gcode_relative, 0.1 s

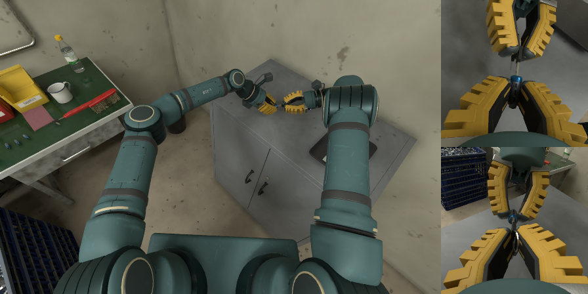R 664 -231 85, 2 94 -35, 94 10 32, 3. L 662 -173 76, -1 -81 -58, -100 2 -1, 10. Camera 81 3 641, 56 2 -83, 4 -100 0

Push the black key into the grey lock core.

T1 G91 G1 X0.0 Y0.6 Z0.2 A-1.0 B0.0 C0.0 S0.0
T2 G91 G1 X0.0 Y0.0 Z0.0 A0.0 B0.0 C0.0 S9.2
